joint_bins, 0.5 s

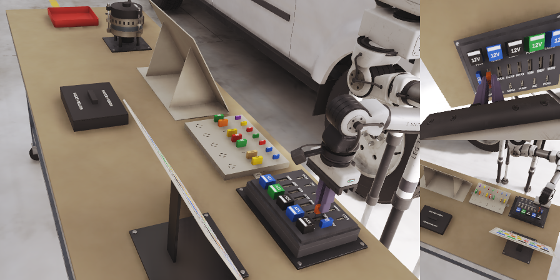R joints -91 99 83 101 79 96 -11, 623 322 70, -1 0 -100, 0 -100 0, 8. Torso joints 589. Base. Camera 1222 896 687, -40 -75 -52, -90 42 9

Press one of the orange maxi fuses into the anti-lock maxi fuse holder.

128 125 132 129 132 124 128 0 128 128 128 128
